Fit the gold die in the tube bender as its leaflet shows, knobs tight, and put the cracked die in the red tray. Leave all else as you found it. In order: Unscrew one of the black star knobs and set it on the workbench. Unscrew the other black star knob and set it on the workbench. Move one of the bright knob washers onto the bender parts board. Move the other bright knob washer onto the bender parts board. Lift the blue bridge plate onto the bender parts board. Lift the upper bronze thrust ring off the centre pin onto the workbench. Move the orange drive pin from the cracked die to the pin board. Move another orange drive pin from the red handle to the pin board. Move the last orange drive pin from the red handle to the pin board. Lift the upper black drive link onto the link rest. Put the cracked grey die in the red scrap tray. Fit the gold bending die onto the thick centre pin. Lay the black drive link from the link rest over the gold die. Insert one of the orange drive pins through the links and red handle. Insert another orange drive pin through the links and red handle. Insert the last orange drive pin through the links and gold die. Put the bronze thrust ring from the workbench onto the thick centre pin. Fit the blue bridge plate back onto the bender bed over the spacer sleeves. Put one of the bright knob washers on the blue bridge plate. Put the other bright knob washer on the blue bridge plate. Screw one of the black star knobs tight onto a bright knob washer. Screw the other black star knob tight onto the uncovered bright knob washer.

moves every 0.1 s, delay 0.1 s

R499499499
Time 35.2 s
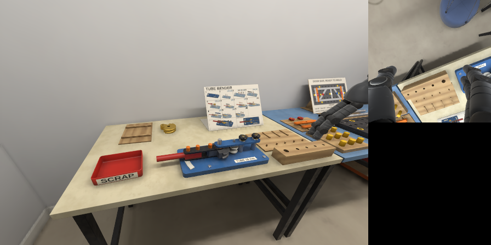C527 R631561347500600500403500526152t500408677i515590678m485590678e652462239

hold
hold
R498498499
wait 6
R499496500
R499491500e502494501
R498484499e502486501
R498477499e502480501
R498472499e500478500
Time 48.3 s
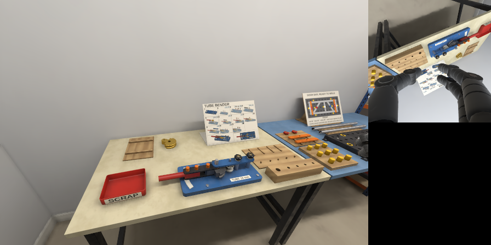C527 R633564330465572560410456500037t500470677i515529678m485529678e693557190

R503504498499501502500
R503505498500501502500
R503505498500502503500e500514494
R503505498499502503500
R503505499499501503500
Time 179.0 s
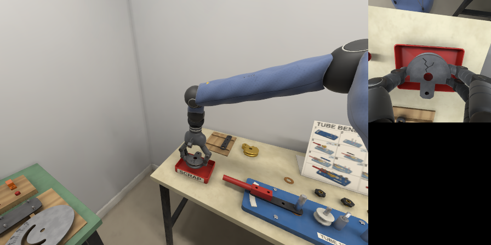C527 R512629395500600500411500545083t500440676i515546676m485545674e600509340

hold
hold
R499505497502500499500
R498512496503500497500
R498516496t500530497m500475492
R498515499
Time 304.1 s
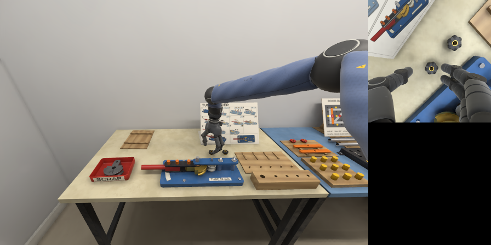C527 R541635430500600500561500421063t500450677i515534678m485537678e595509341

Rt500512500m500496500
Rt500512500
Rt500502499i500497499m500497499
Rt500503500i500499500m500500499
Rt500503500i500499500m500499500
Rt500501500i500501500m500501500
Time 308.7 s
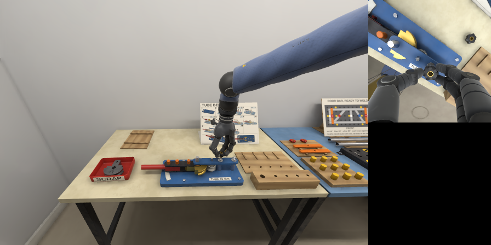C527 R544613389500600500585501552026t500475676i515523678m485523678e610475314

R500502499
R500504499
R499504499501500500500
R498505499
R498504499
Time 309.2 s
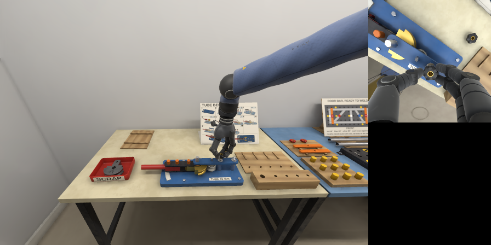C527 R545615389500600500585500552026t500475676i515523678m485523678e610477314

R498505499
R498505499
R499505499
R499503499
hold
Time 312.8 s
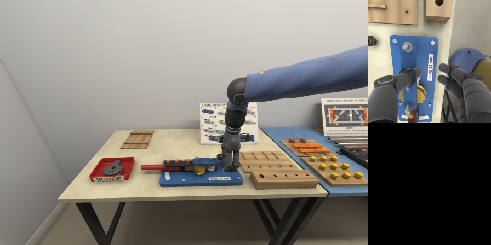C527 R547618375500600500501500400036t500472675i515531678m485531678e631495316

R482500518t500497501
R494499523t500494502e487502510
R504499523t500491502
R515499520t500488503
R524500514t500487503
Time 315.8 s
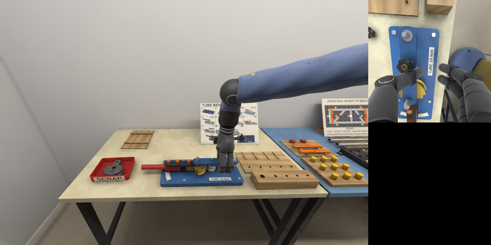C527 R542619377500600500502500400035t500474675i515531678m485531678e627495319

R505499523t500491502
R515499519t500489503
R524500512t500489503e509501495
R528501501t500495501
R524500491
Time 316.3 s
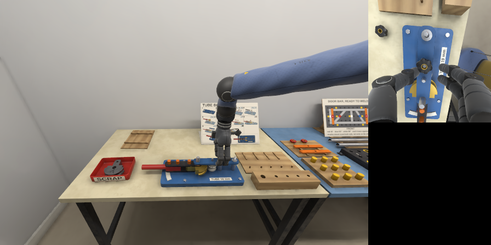C527 R544619387500600499504499400046t500462677i515531678m485531678e625496321

R516498483t500504499
R508498477t500506499
R497498474t500508499
R487498474t500512498
R474498482t500513498e492498505
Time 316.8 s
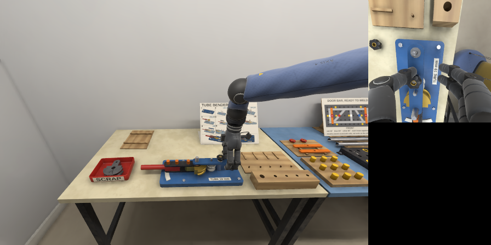C527 R551619379500600500501500400051t500458678i515531678m485531678e631496315

R467498494t500508499e482498512
R472500509t500501500
R482501519t500498501
R495500522t500495501
R505499522t500492502
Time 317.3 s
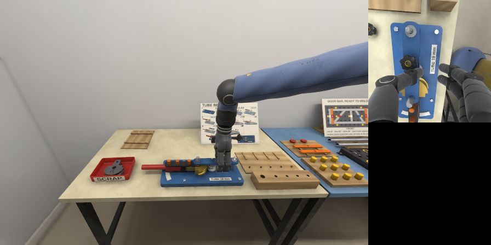C527 R540619379500600499502499400033t500475675i515531678m485531678e625496321

R515499518t500489502
R522498514t500489502
R519497512
R508494512e497499501
R499494508t500503500
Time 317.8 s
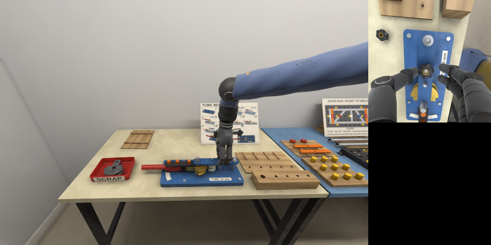C527 R545619388499600499503499400046t500462677i515531678m485531678e624497321

Rt500504500
hold
hold
hold
R499499500
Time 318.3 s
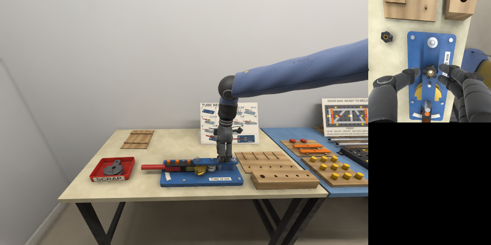C527 R545618390500600499503499400042t500466677i515531678m485531678e623496322

R498499500500502500500t500510499i500492500m500492500
R498499500500504500500t500504499i500498500m500498500
R499500499500506500500t500511497i500492498m500492498
R499500499501505500500t500505500i500499500m500495500
R499500499501506500500i500501500
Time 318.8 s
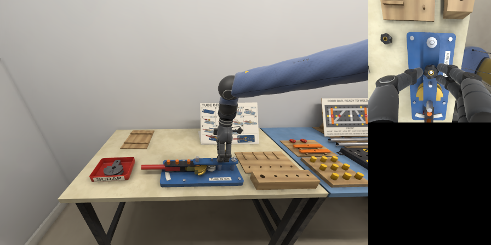C527 R545618391500600499497499400031t500473676i515527678m485527678e623496322

R499499500500509499500t500504499i500496499m500496499
R499500500499515499500t500513495i500488497m500489496
R499500499500521500500t500518492i500484495m500485494
R500499499500524500500t500513495i500489497m500488496e505507501
R500499499500525500500t500515494i500487496m500487496
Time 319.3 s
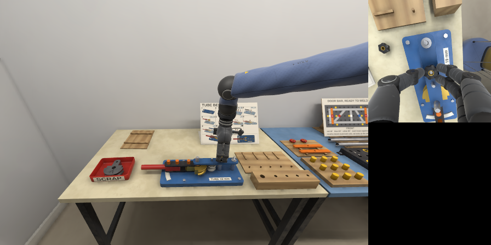C527 R545618391500600500475500403026t500477676i515525677m485524678e624499322

R499499499500526500500t500517493m500486495
R499499499500526500500t500518492i500486495m500485494
R500499499500526500500t500520492i500483495m500483494e502506502
R499499498500526500500t500521491i500482495m500482494e498495498
R499498498501526500500e496491497
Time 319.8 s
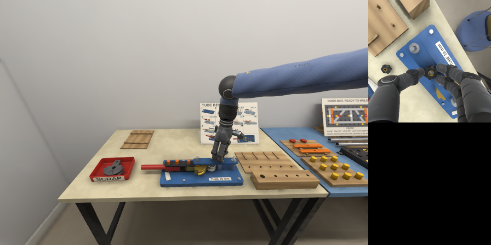C527 R546618390499600499434499425025t500477675i515525677m485524677e626502323

R499498498500525499500
R500499498500525500500
R500499498500526500500
R500499498500526500500e504507502
R499499498500526499500e500502501
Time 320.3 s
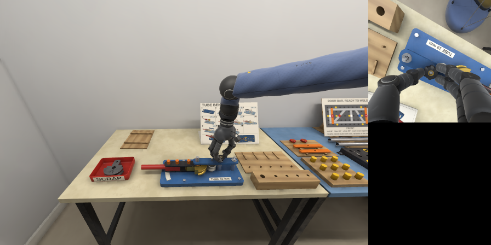C527 R546618390499600499407499462025t500477675i515524678m485524677e626501322

R499499498500522499500e498496499
R499499498500516500500e496493498
R499499498500511500500
R499499498501509500500
R499499499500497500500
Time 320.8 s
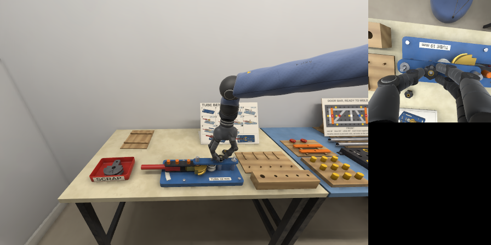C527 R546618390499600499400499495024t500477675i515523678m485524677e626499322

hold
hold
hold
hold
R499499499500503499500
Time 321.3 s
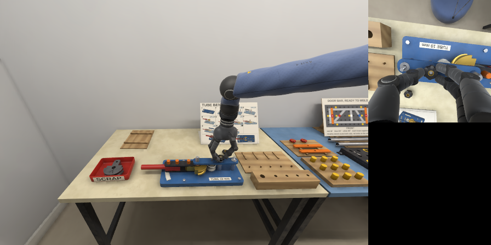C527 R546618390499600499400499493025t500477675i515524678m485524677e626499322

R499499499500506499500
hold
hold
R499499499500501500500
hold
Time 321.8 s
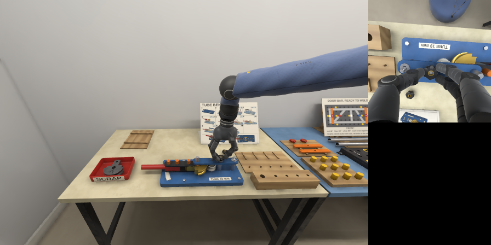C527 R546618390499600499400499497024t500477675i515524678m485524677e626500322

hold
R499498499t500511496i500492497m500491497
Rt500499500i500499500m500499500
R498497499t500498500i500501500m500501500
R498496499t500498500i500503500m500502500
R498489500t500497500i500504500m500503500
R498482500t500495500i500506500m500505500
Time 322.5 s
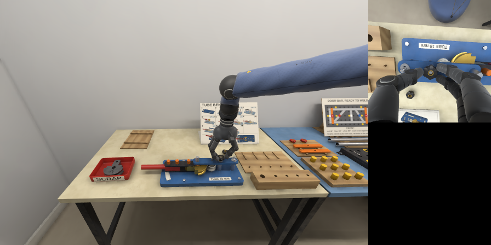C527 R546617390499600499400499498030t500474676i515526678m485527678e626499322

R498477499t500495500
R499478500500499500500t500496501i500503500
R504481509500493500500
R509487521500486500500e489488500
R515497536500476499500t500499500e480487504
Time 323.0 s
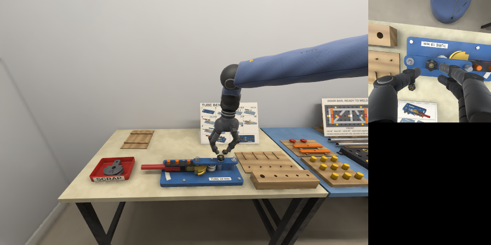C527 R547607393499600499400499491041t500468677i515531678m485531678e625495320

R520506547501467499500e476494511
R523515552501463499500e477504516
R524521551502463500500e478510520
R522530548502466500500e479518522
R520535543502469499500e489535526
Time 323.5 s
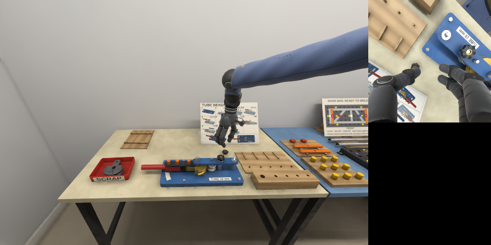C527 R558614417499600499423499437042t500467677i515531678m485531678e613493325

R515539533502476499500e497544526
R510540522502483499500e499537520
R504532511502491500500
R500521504501496500500
R499509500
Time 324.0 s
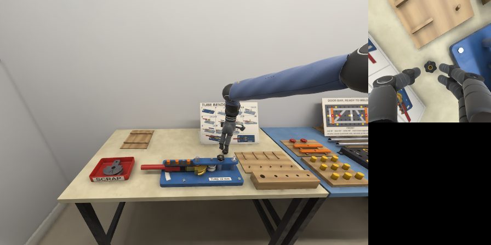C527 R564633430499600500447499415042t500467677i515531678m485531678e609508335

R499503499
hold
hold
hold
R499504499501500499500
R500510498
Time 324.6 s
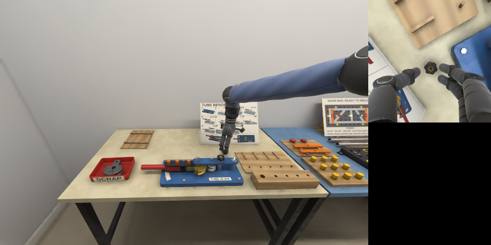C527 R564635431499600500448500415042t500467677i515531678m485531678e610510336

R500512498
R499510499
R498509499
R499509499
R499505499
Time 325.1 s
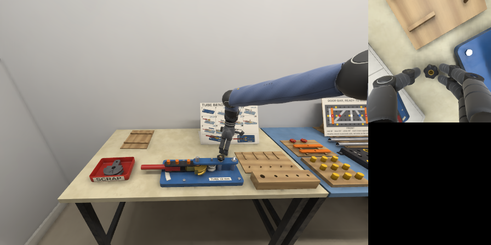C527 R565640431500600501448501415042t500467677i515531678m485531678e610513337

hold
hold
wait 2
Rt500504500i500496500m500496500
R498499500t500505500i500495500m500495500
Rt500505500i500495500
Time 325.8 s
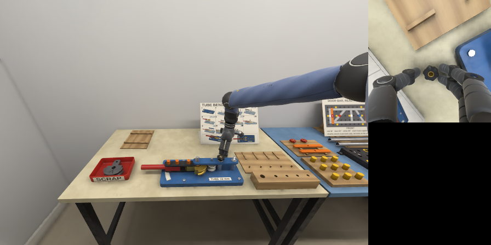C527 R565642431500600501448501415040t500468677i515531678m485531678e611514337

Rt500505500i500495500m500495500
Rt500505500i500495500m500495500
R499497499t500501500i500499500m500499500
R499490499t500505498i500496499m500497499
R499481498500499500500t500511496i500492497m500493497
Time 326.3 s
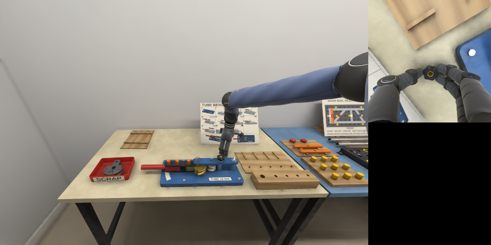C527 R564642431500600501448501415029t500474677i515525678m485525678e610514337

R499467493500490500500t500514494i500489496m500490496e501486494
R498458487500479499500t500513496m500490497e505481489
R497457481500465499500t500513496i500489497m500490497
R497463475499455500500
R497470473499451500500
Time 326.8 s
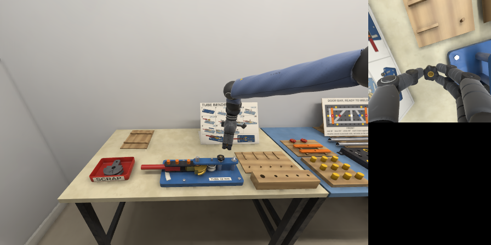C527 R564626426500600502474502403026t500476676i515524678m485524677e613504331

R497477473499450500500
R496481472499450499500e497469481
R497483473499450499500e496469481
R497485472499450500500e496472481
R497488472499450500500e497475481
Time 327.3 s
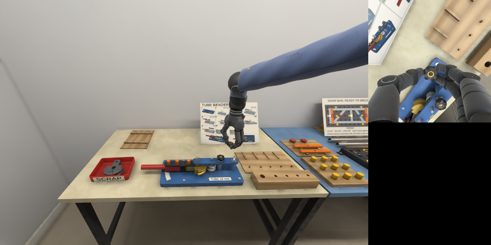C527 R563614412500600501561501421026t500476676i515524678m485524677e613485320

R496490473500450500500e496476482
R496490473500450500500e495477482
R497493473499450500500e494478483
R497496473499450500500e496483485
R497501475499454500500e513501493
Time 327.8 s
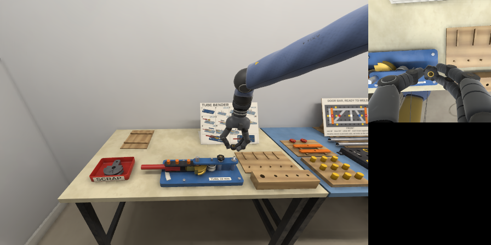C527 R562610398500600501600500500026t500476676i515524678m485524677e611471309

R497507479499462500500e530521502
R499508488500477500500e529525506
R499506495e516519507
Re506510505
hold
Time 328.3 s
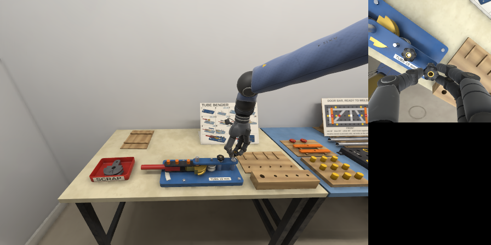C527 R561613389499600501585500552026t500476676i515524678m485524677e620476307

hold
R499498499499500500500
R500499500
hold
hold
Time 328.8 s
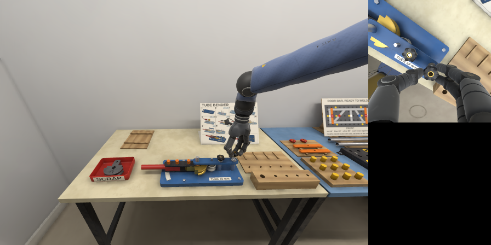C527 R562613389499600499585501552026t500476676i515524678m485524677e620476308

hold
hold
R499499499e505507503
R499500500501500500500e508511504
R500501500e509513505
R501501500e508512505
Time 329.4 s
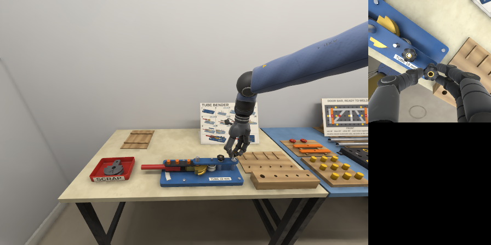C527 R562613390499600500585501552026t500476676i515524678m485524677e622478308

R499502500500500499500e505510505
R499504499e502507505
R498505499
R498504499
R499505499
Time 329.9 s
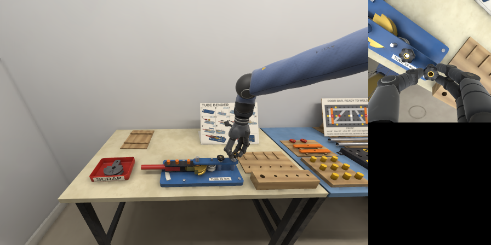C527 R562615390500600500585500552026t500476676i515524678m485524677e624482310

R499505499
R499504499
R499503499
R499502499
R499500499
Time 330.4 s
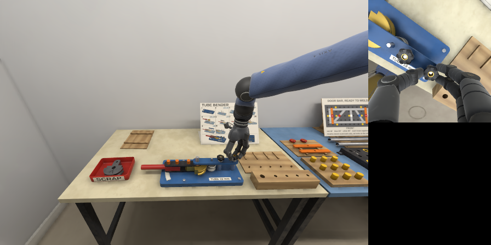C527 R562618390500600500585500552026t500476676i515524678m485524677e624483311

hold
Ri500488496
R499500499500502500500
R499500500500512500500
R499500500500524500500
R498500500500537500500
R498500501500547500500e510516505
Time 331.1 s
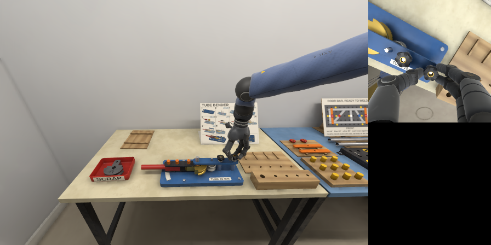C527 R562618390500600500593500537026t500476676i515524678m485524677e626485312

R499500501500552500500
R499500501500553500500e510517505
R499500501500553500500
R500500501500553500500
R500500501500552500500e509516505
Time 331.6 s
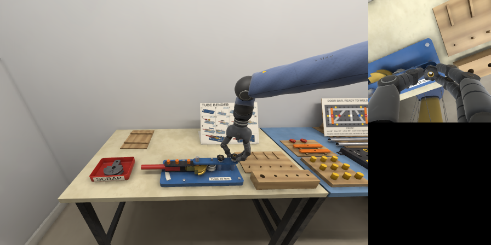C527 R562618391500600500587500450026t500476676i515524678m485524677e631492314

R500500501500551500500
R500500500500551500500
R501500500500548500500e507515503
R501500500500532500500
R500500500500513499500
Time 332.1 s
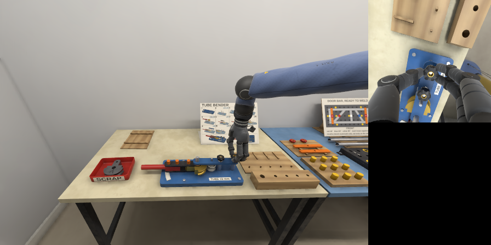C527 R562618391499600500514500401026t500476676i515524678m485524677e635500315

R500500500500503499500
hold
R500500499t500510497i500491497m500492498
R500500497t500504499i500496499m500497499
R500500494t500499500i500501500m500501500
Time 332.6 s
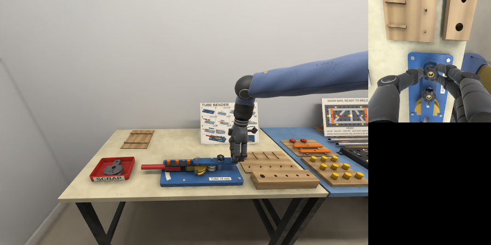C527 R563618391500600500502500400026t500475676i515524678m485524677e635500316

R500499491t500498500i500502500m500502500
R501499489t500499499i500504500m500504500
R507499488500500500500t500500499i500505500m500505500
R514500487t500501499i500505500m500505500
R515500481
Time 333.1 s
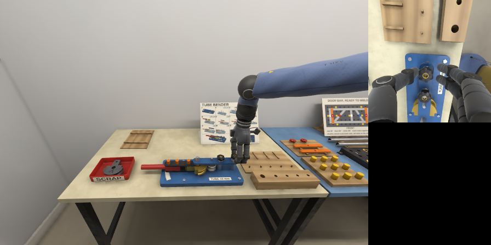C527 R565618387500600501502501400042t500463677i515528678m485528677e638500313

R510500476t500507499i500503501m500503501
R498500473t500509498
R487499475t500510498i500501500e503498496
R477499484
R471499495
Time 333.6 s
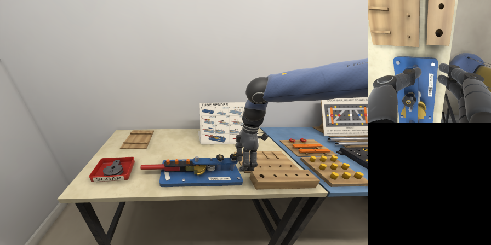C527 R566618376500600501501501400038t500470676i515531678m485531678e644500307

R474500508t500498501
R481500518t500495502
R492500523t500493502
R502500524t500489503
R514500521t500485504e499502502
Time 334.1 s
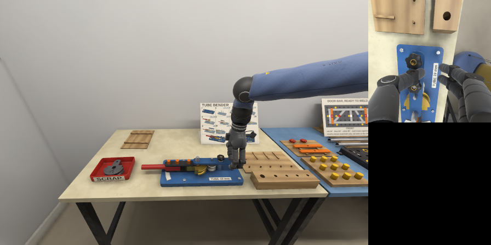C527 R557618382500600500503500400030t500479674i515531678m485531678e637500314

R523500515t500484504
R529501503t500490502
R525501493t500498500
R516498484t500502499
R507498479t500504499
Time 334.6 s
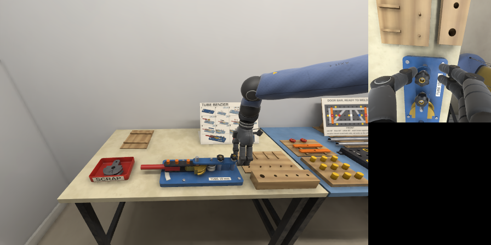C527 R567618385500600500503500400049t500459678i515531678m485531678e639500311

R497499476t500506499
R488499476t500510499
R476499483t500511498e495498504
R467498493t500508499e485497513
R469499508t500501500e481499517
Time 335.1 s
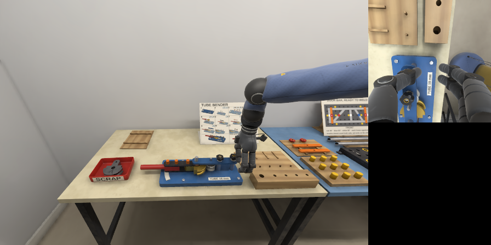C527 R563618376500600501501501400037t500471675i515531678m485531678e643500308

R479501519t500497501
R493501524t500495501
R504500524t500492502
R514500520t500489503
R523500514t500489503
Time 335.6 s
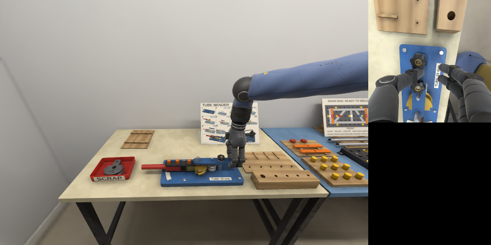C527 R557618385500600500504500400036t500472675i515531678m485531678e636499315

R528501503t500495501
R524500493
R516498484t500504499e515500487
R508498478t500506499e513498487
R498499475t500508499
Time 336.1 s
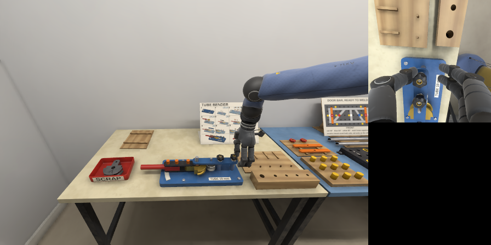C527 R568619383500600500502500400050t500459678i515531678m485531678e641500310

R487499476t500510498
R476498483t500510498
R468499494t500505499
R472500508
R480500519t500498501
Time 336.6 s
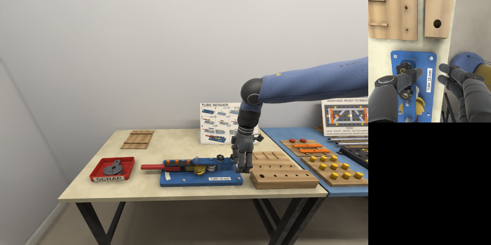C527 R560619376500600501502501400036t500473675i515531678m485531678e642500310

R493500524t500495501e486501513
R503500525t500491502
R514500521t500486503
R523501514t500486503
R528501503t500492502
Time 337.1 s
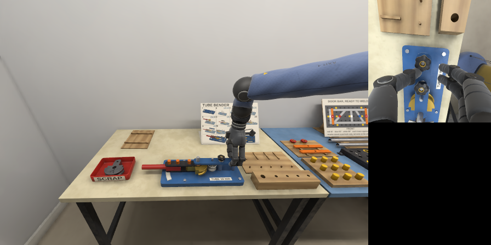C527 R560619387500600500504500400043t500465676i515531678m485531678e636500315

R524500493
R516498484t500503500
R508498478t500505499
R498499476t500507499e509499490
R488499476t500510499e503498495
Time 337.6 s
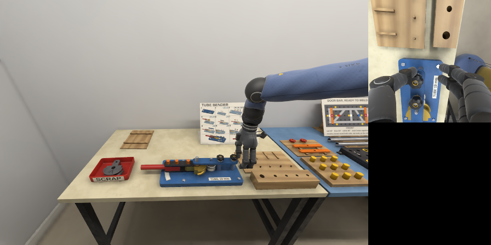C527 R569619381500600501502501400050t500458678i515531678m485531678e643501309

R476498483t500511498e495499504
R468498494t500506499e487500513
R471500509e482501518
R480501520t500498501
R493500524t500495501
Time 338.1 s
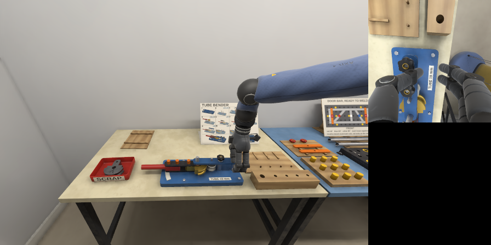C527 R558619378500600500502500400033t500475675i515531678m485531678e639499311

R503500524t500491502
R514500520t500487503
R522500516t500486503
R521499513t500492501
R509497513t500499500
